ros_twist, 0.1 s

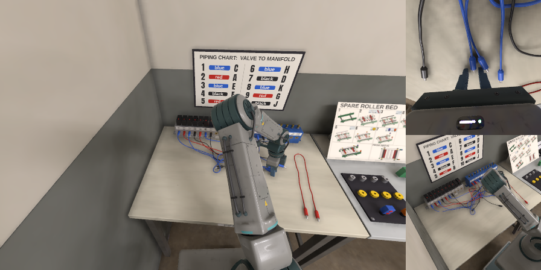R 503 -215 14, -12 -16 -98, 80 -59 0, 23. Base. Camera 7 148 706, 75 -2 -66, -2 -100 0

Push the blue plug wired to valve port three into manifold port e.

twist: {linear: {x: 0.040, y: 0.039, z: 0.000}, angular: {x: 0.00, y: 0.00, z: 0.00}}
gripper: {position: 0.023}
cmd_vel: {linear: {x: 0.000, y: 0.000}, angular: {z: 0.00}}
